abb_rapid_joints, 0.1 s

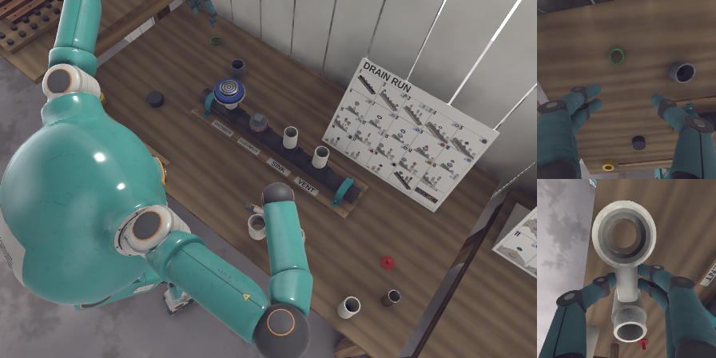R joints 128 104 -107 141 91 -71 25, 349 -299 92, 1 1 -100, 80 59 1, 23, tips 0 -20 144, 12 20 146, -12 20 146. L joints 135 83 -118 69 -64 79 -78, 585 463 165, 1 0 -100, 9 -100 1, 69, tips 0 44 145, 12 -43 146, -12 -42 146. Torso joints 354. Base. Camera 128 -568 1101, 26 37 -89, 82 -57 1
T_ROB_R: MoveAbsJ [128.1,104.5,-107.3,141.5,91.4,-71.2,24.9], vmax, fine, tool0;
T_ROB_R: g_MoveTo 22.7;
T_ROB_R: Set_thumb [0.0,-19.9,144.3];
T_ROB_R: Set_index [11.5,19.9,146.4];
T_ROB_R: Set_middle [-11.5,19.9,146.4];
T_ROB_L: MoveAbsJ [135.3,82.7,-117.6,69.0,-63.7,78.9,-78.1], vmax, fine, tool0;
T_ROB_L: g_MoveTo 69.1;
T_ROB_L: Set_thumb [0.0,43.7,145.3];
T_ROB_L: Set_index [11.5,-42.7,146.3];
T_ROB_L: Set_middle [-11.5,-42.3,146.2];
Set_torso [354.4];
Set_base [0.0,0.0,0.0];

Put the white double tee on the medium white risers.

T_ROB_R: MoveAbsJ [133.4,100.5,-108.2,138.7,95.6,-73.0,7.4], vmax, fine, tool0;
T_ROB_R: g_MoveTo 7.8;
T_ROB_R: Set_thumb [0.0,17.8,119.9];
T_ROB_R: Set_index [11.5,-14.2,129.4];
T_ROB_R: Set_middle [-11.5,-14.2,129.4];
T_ROB_L: MoveAbsJ [135.4,82.7,-117.6,69.0,-63.7,79.0,-78.1], vmax, fine, tool0;
T_ROB_L: g_MoveTo 69.7;
T_ROB_L: Set_thumb [0.0,44.0,145.3];
T_ROB_L: Set_index [11.5,-43.0,146.3];
T_ROB_L: Set_middle [-11.5,-42.6,146.3];
Set_base [0.1,-0.2,0.0];
